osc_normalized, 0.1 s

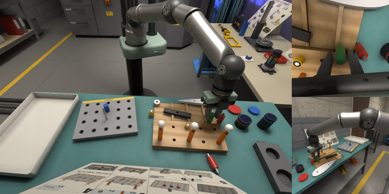R 761 150 59, 9 -1 -100, 14 99 0, 33. Base. Camera 1044 -209 538, -69 19 -70, 27 96 -1

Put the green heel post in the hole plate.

[0.000, 0.000, 0.000, 0.000, 0.000, 0.000, 0.99, 0.000, 0.000, 0.000]
